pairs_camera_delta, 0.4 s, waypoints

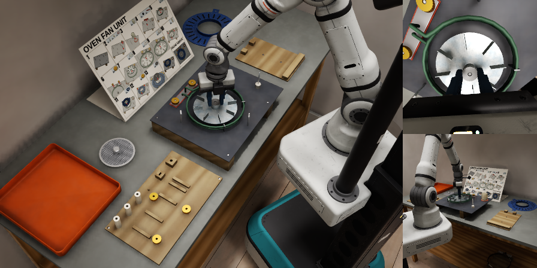R 47 -110 1433, 0 62 79, 99 -12 10, 29. Base. Camera 1170, 0 -61 -79

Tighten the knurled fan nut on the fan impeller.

position x=+0 y=-2 z=+0 rotation rx=+0.4 ry=+30.7 rz=+39.5 grip=-29 | base forward=+0 left=+0 turn_left=+0.0
